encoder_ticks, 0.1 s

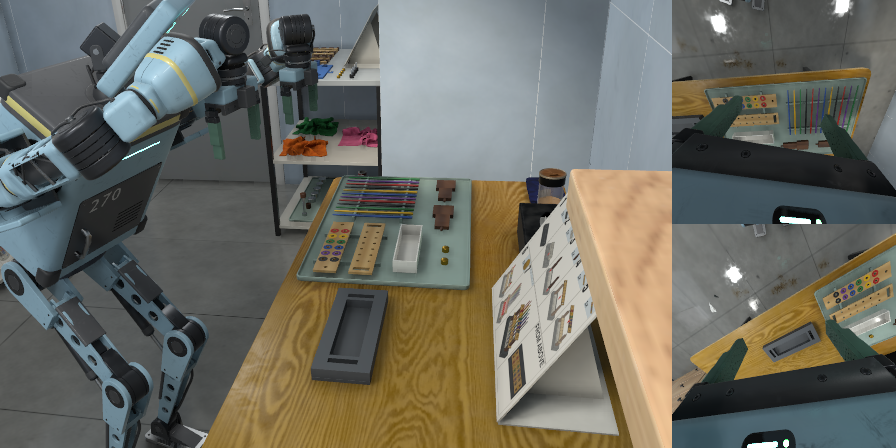R joints 144 9 -72 76 -73 115 -107, 491 -21 381, 0 0 -100, 0 100 0, 110. L joints 148 75 -82 116 112 -116 46, 386 389 311, 0 0 -100, 0 100 0, 110. Torso joints 321. Base. Camera 1260 -1003 804, -44 78 -45, 88 47 -5
3684,2155,1228,2912,1213,3351,836,110,3737,2906,1110,3370,3320,733,2574,110,321,0,0,2048

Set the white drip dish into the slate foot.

3683,2156,1226,2909,1211,3351,831,110,3735,2900,1109,3366,3318,734,2575,110,321,3,-2,2047
